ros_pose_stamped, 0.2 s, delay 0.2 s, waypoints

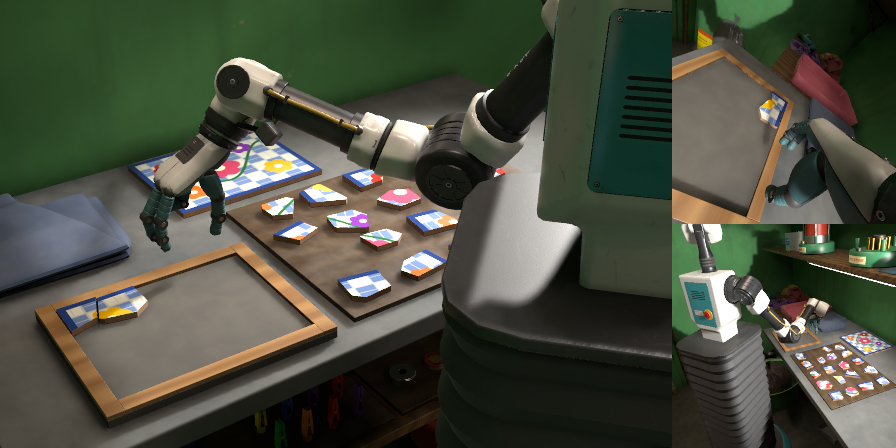R 550 -260 923, 2 2 -100, 72 70 3, 62, tips 15 9 124, 24 86 126, 6 86 125, -10 40 66, -21 39 59. Base. Camera 57 815 1599, 22 -84 -49, -97 -25 -1
pose: {position: {x: 0.5503, y: -0.2604, z: 0.9233}, orientation: {x: 0.388, y: 0.921, z: 0.012, w: 0.008}}
gripper: {position: 0.0625}
thumb: {thumb_x: 0.0150, thumb_y: 0.0087, thumb_z: 0.1243}
index: {index_x: 0.0236, index_y: 0.0862, index_z: 0.1257}
middle: {middle_x: 0.0059, middle_y: 0.0861, middle_z: 0.1253}
ring: {ring_x: -0.0099, ring_y: 0.0400, ring_z: 0.0656}
little: {little_x: -0.0214, little_y: 0.0391, little_z: 0.0595}
base: {forward: 0.0000, left: 0.0000, turn_left: 0.000}

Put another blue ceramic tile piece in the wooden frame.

pose: {position: {x: 0.4950, y: -0.3673, z: 0.9233}, orientation: {x: 0.385, y: 0.923, z: 0.012, w: 0.006}}
gripper: {position: 0.0638}
thumb: {thumb_x: 0.0151, thumb_y: 0.0079, thumb_z: 0.1243}
index: {index_x: 0.0237, index_y: 0.0859, index_z: 0.1257}
middle: {middle_x: 0.0059, middle_y: 0.0856, middle_z: 0.1253}
ring: {ring_x: -0.0100, ring_y: 0.0397, ring_z: 0.0654}
little: {little_x: -0.0211, little_y: 0.0392, little_z: 0.0597}
base: {forward: 0.0000, left: 0.0001, turn_left: 0.000}
